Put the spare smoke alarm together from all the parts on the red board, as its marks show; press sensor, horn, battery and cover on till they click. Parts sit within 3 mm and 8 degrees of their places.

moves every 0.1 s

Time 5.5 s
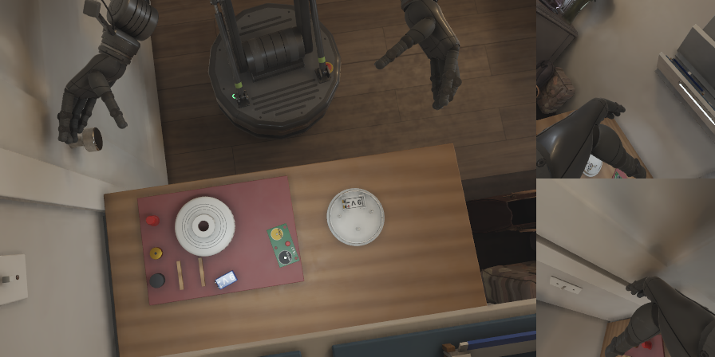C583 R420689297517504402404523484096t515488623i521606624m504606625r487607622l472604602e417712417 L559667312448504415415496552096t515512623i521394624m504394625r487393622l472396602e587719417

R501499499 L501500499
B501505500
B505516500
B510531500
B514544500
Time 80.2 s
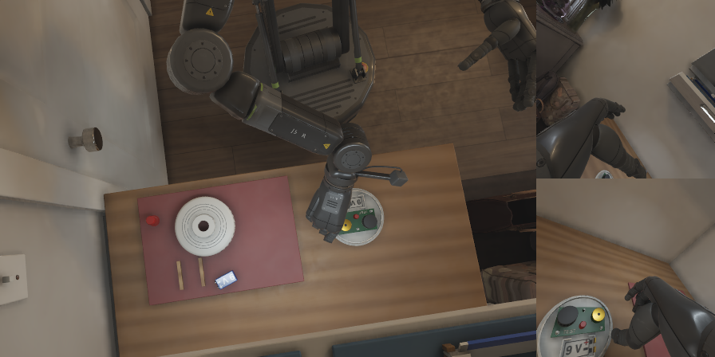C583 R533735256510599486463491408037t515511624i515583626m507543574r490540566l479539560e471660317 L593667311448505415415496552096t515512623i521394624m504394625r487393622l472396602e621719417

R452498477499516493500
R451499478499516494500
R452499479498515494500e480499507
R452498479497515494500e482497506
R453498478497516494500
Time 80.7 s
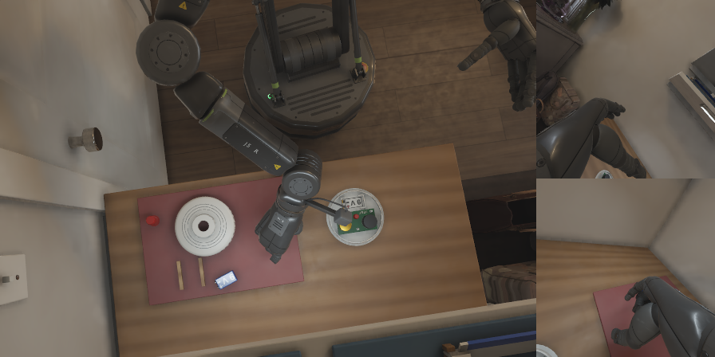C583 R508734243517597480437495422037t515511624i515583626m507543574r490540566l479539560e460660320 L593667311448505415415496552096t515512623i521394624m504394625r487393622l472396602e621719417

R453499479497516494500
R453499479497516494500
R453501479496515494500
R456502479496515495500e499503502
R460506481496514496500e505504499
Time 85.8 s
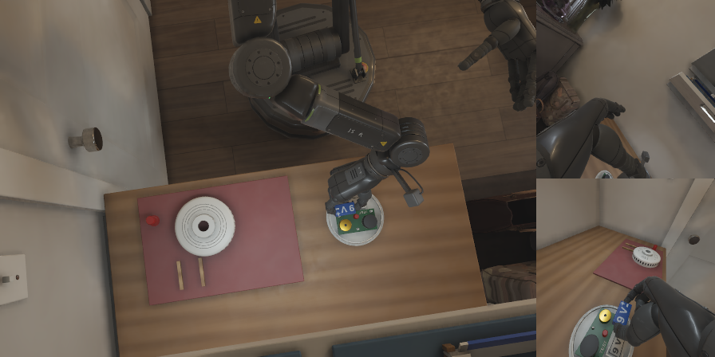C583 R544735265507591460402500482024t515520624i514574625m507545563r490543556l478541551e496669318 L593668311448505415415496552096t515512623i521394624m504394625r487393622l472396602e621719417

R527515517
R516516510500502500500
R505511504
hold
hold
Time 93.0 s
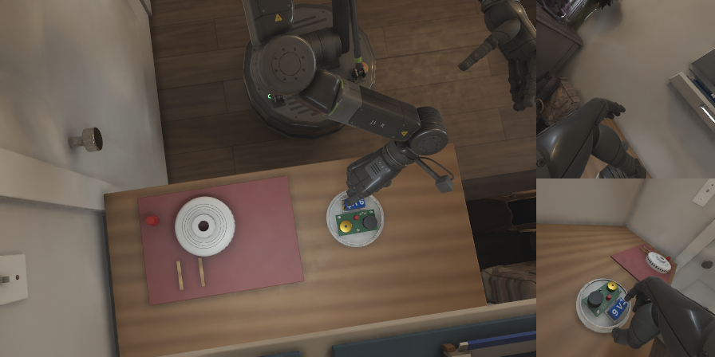C583 R554740272502598480414492450034t515513624i515581626m506544574r490541563l479539558e505671320 L593668311448505415415496552096t515512623i521394624m504394625r487393622l472396602e621719417

R506501503509487505500r500500502
R504503502507490504500r500500502
R502504502504493503500r500500502
R501502502502496502500
hold
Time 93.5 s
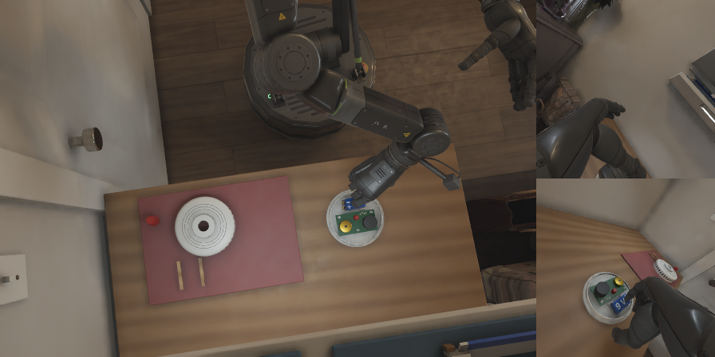C583 R556742273498599489422492438034t515513624i515581626m506544574r490541565l479539559e507670320 L593668311448505415415496552096t515512623i521394624m504394625r487393622l472396602e621719417

R500499501
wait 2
R500502501
R501505501
R500507501
R499508501e503501501
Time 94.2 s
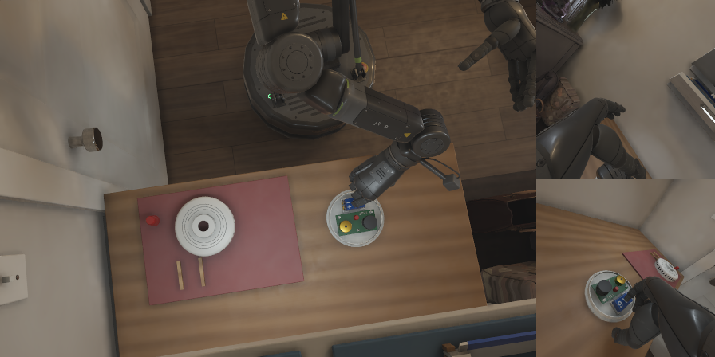C583 R556743273498599489422492438034t515513624i515581626m506544574r490541566l479539559e508671321 L593668311448505415415496552096t515512623i521394624m504394625r487393622l472396602e621719417

R498512503
R497516505
R497514504i500498500
R497513503503500499500i500497500
R497507501i499495500
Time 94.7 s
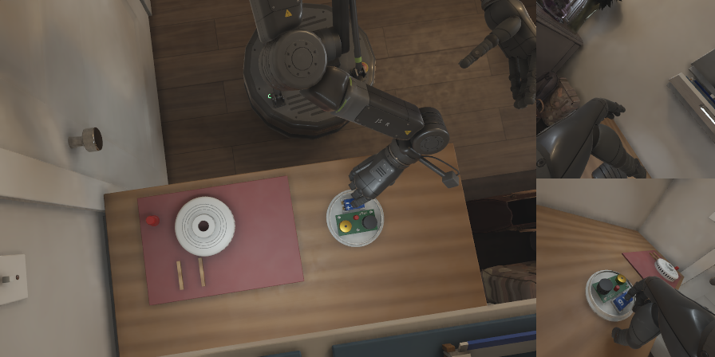C583 R556745273497599486422489438036t515513624i516583625m506544574r490541566l479539559e509672321 L593667312448504415415496552096t515512623i521394624m504394625r487393622l472396602e621719417

R498501500
R499498499i499494500
R499495500
R499492501i500495500
R499490501i500499500
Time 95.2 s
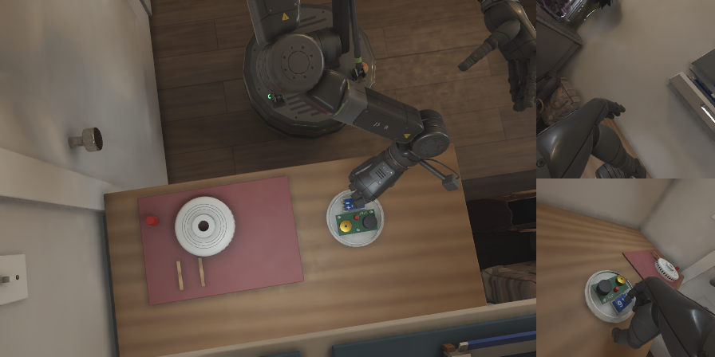C583 R556743273498599489422492438033t515513624i515578625m506544574r490541566l479539559e508671321 L593668311448505415415496552096t515512623i521394624m504394625r487393622l472396602e621719417

R499493501i500502500
hold
hold
hold
R496488501499501499500t500503500i500497500
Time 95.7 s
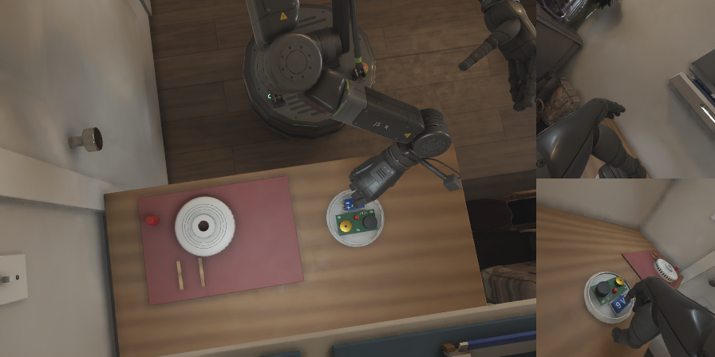C583 R556742273498599490422492438034t515513624i515580625m506544574r490541566l479539559e507670320 L593668311448505415415496552096t515512623i521394624m504394625r487393622l472396602e621719417

R489479500499503499500t500509500i500492500
R473477498497506498500t501506500i501495500
R458481498496509496500t502525495i503476495m501500498r500500498l500500498e458489491
R448487498494512495500t500502500i500497500m501500500r500499500l501500500e450491494
R444493497494513495500t500501501i499499501l500500501e450496499
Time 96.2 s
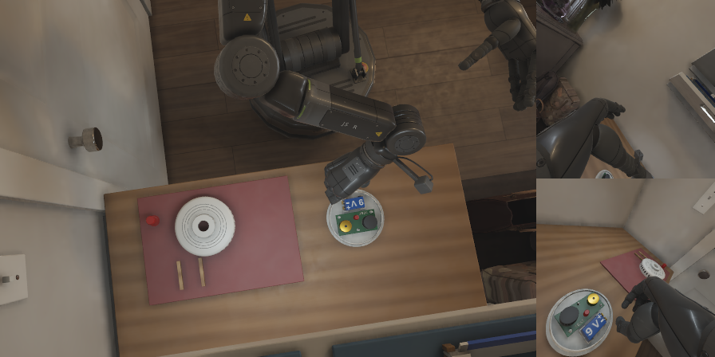C583 R538732271503598482413493451011t516528623i516565624m507544573r490540565l479539559e490665316 L593667311448505415415496552096t515512623i521394624m504394625r487393622l472396602e621719417

R443499497494514495500t501512497i501489497m500500499r499500500l501500500e451500503
R442499497493514496500t500498501i499502501m499500500r500500501l500500501e452499506
R444500498492514496500e456499508
R443499498492514497500t499490502m500500501
R444500498493514497500
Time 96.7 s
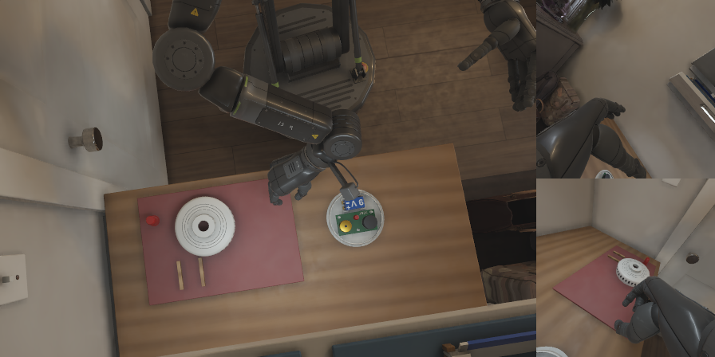C583 R511732269504595469404495473016t515525624i515568626m506544574r490540566l479539560e466664320 L593667311448505415415496552096t515512623i521394624m504394625r487393622l472396602e621719417

R444499497492514497500
R444500497492514498500e464496515
R445500498492514499500e469494514
R444499498492514499500e471496515
R445499498492514499500e472496516
